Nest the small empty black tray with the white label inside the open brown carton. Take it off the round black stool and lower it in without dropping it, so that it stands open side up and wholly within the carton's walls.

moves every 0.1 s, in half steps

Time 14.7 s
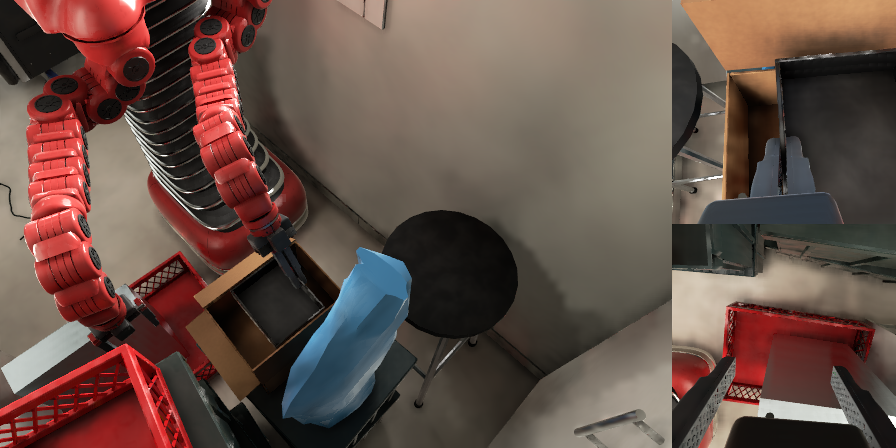C561 R394755324499600501429501430080e374687369 L480736346540580455425500434004e438696422

L505588498e505556507
L503588499e505554509
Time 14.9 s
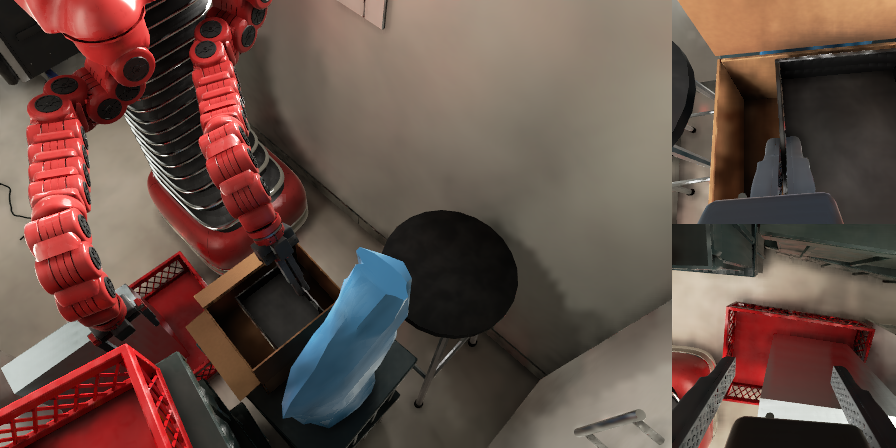C561 R394755324499600501429501430080e374687369 L480744345540579454425500434004e439701422

L500586500
L500584504
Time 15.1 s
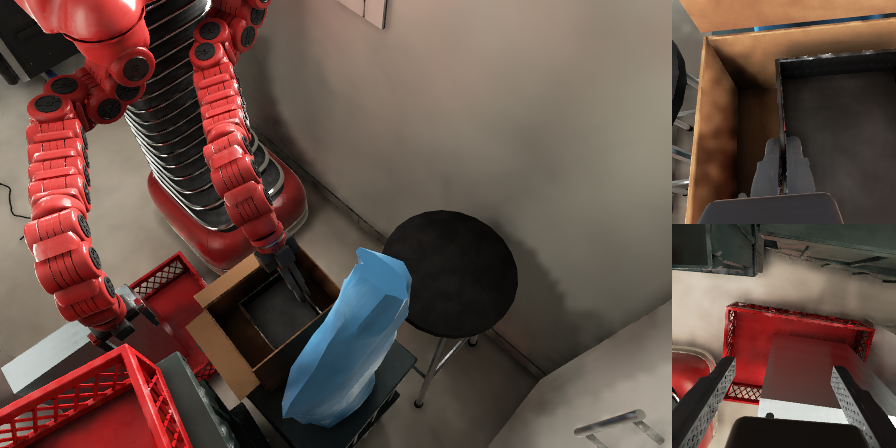C561 R394755324499600501429501430080e374687369 L481752345540580455425501434004e439706423

L499568502
L499552502
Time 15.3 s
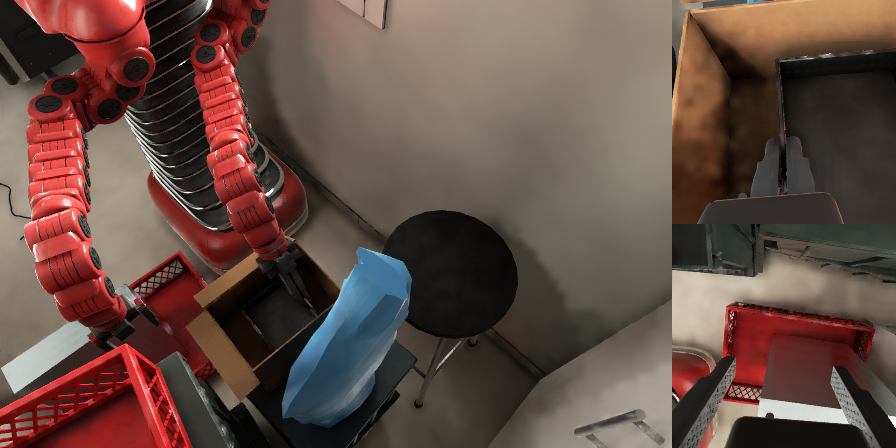C561 R394755324499600501429501430080e374687369 L481759345540580455425500434004e439711424

L498536504
L499522502
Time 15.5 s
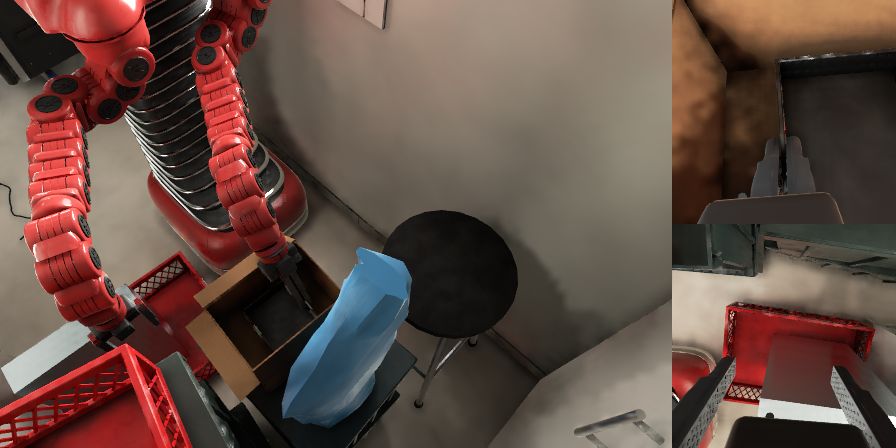C561 R394755324499600501429501430080e374687369 L481762345540580454425500434004e439713424

L499510502
hold
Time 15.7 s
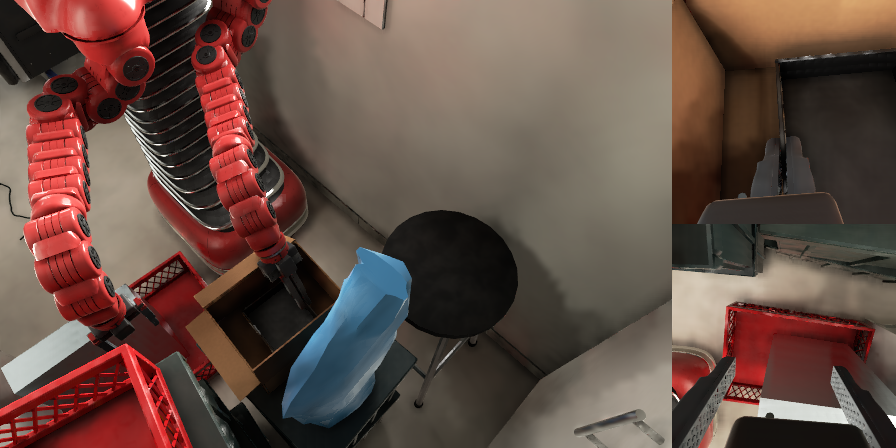C561 R394755325499600501429501430080e374687369 L481762345540580454425500434004e440713424

hold
L499498502
hold
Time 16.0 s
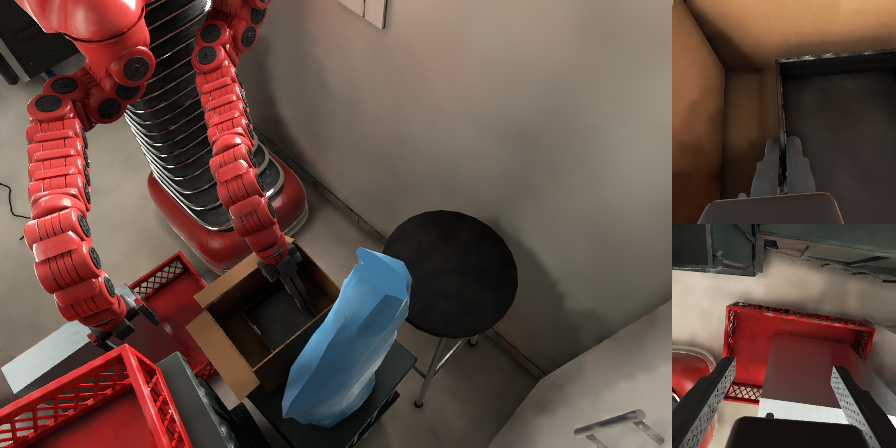C561 R394755325499600501429501430080e374687368 L481762345540580454425500434004e440713424

hold
hold
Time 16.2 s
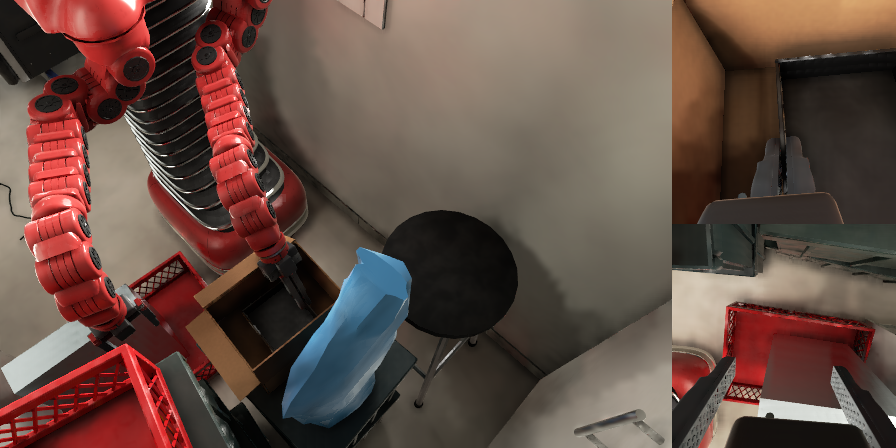C561 R394755324499600501429501430080e374687369 L481762345540580454425500434004e440713424

L499496502
hold
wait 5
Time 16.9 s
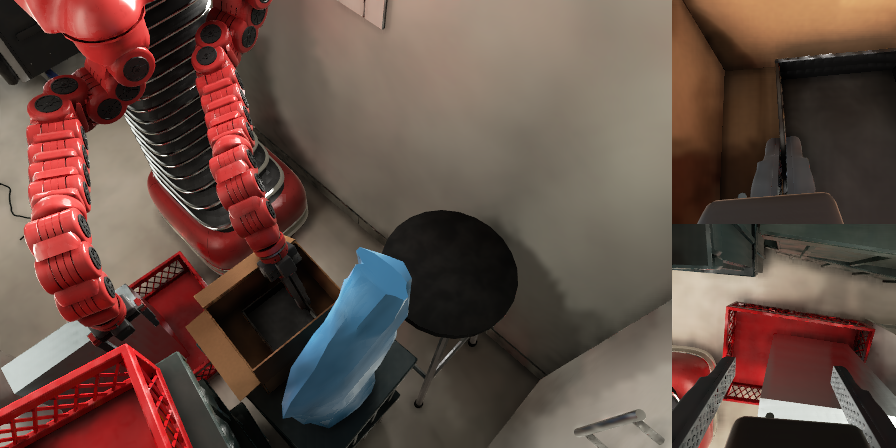C561 R394755324499600501429501430080e374687369 L480762345540580454425500434004e440713424

hold
hold
L501496503500500500523
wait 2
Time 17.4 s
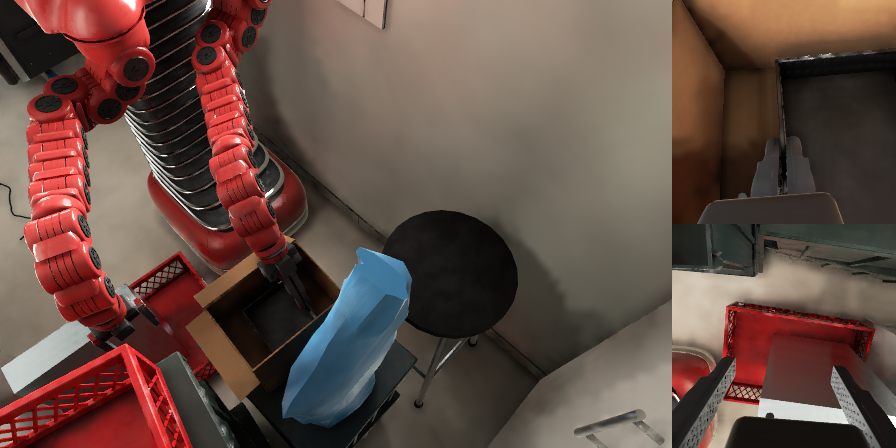C561 R394755324499600501429501430080e374687369 L480762345540580455425500434004e440713424

hold
hold
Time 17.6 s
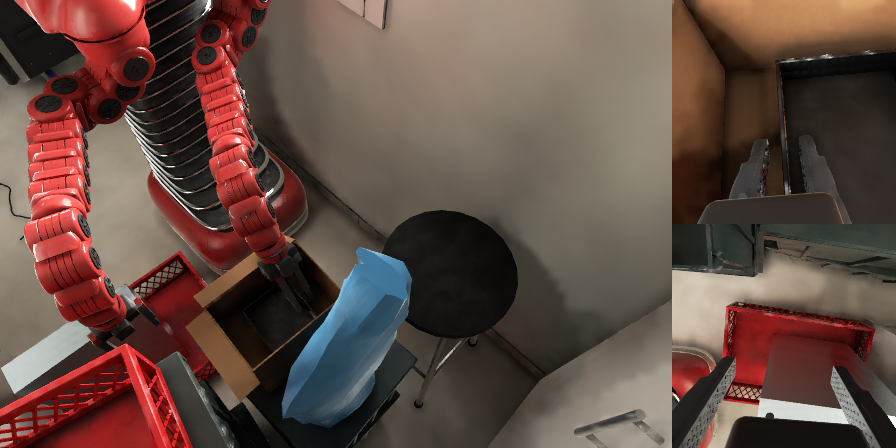C561 R394755324499600501429501430080e374687369 L481762345540580455425500434025e440713424

hold
L498488504
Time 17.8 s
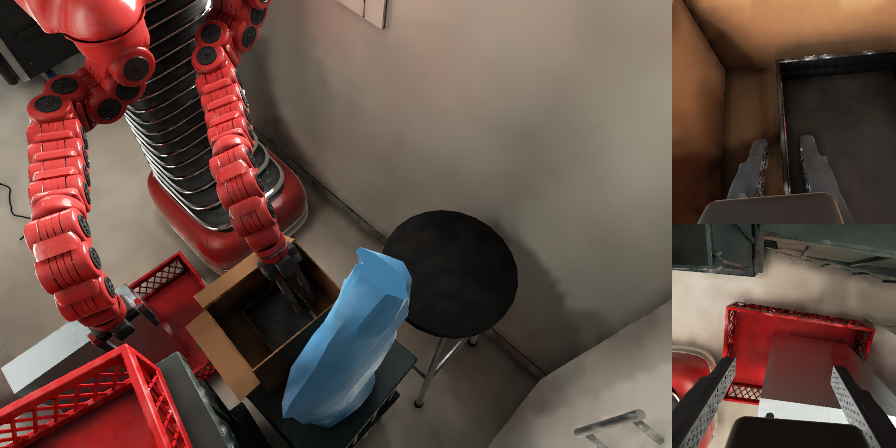C561 R394755324499600501429501430080e374687369 L481762345540580455425500434027e440713424

L498466504
L496434507
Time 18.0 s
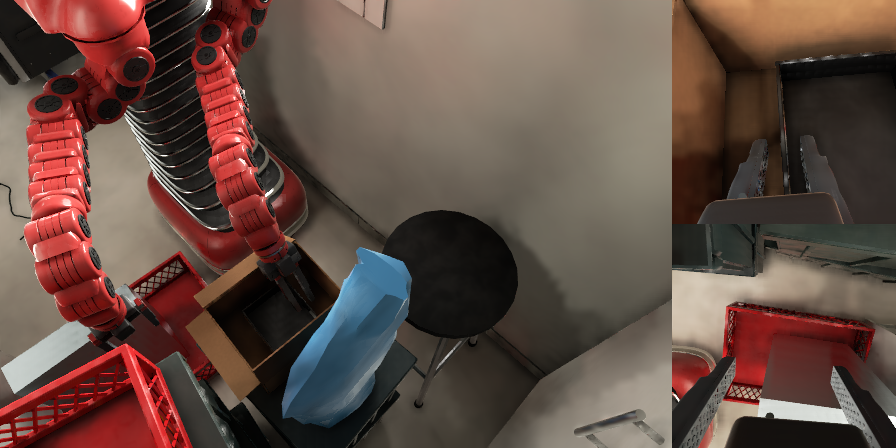C561 R394755324499600501429501430080e374687369 L480760345540580454425500434027e439712424

L495404511
L489386517500500500540
